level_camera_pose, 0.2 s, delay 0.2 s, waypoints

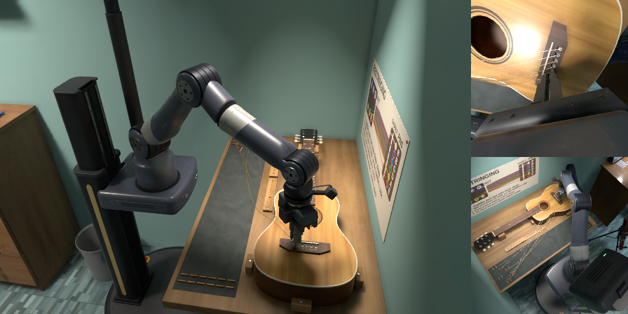R 130 694 683, 1 100 1, 41 0 -91, 6. Base. Camera 816, -2 54 84, 100 4 0
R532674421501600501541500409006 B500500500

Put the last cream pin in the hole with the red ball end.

R532676421500600500541500409000
